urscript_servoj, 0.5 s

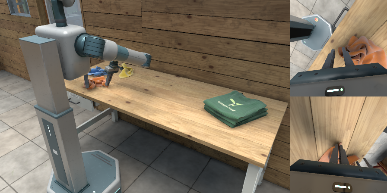R joints 65 10 -93 91 81 -68 -9, 470 127 829, -23 30 -93, -97 -2 23, 6. L joints 72 49 -113 142 55 -76 54, 328 213 850, -3 -3 -100, 71 71 -4, 32. Torso joints 786. Base. Camera -758 -1207 1648, 70 53 -47, 59 -81 -3
servoj([1.1375, 0.1691, -1.6205, 1.5953, 1.4152, -1.1927, -0.1598]) # right
rq_move(243) # right
servoj([1.2640, 0.8600, -1.9718, 2.4737, 0.9544, -1.3345, 0.9367]) # left
rq_move(192) # left
set_torso([0.786])
set_base([0.000, 0.000, 0.0000])

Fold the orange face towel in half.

servoj([1.1374, 0.1684, -1.6205, 1.5939, 1.4162, -1.1929, -0.1608]) # right
rq_move(240) # right
servoj([1.2157, 0.8236, -2.0103, 2.4308, 0.8636, -1.3384, 0.9670]) # left
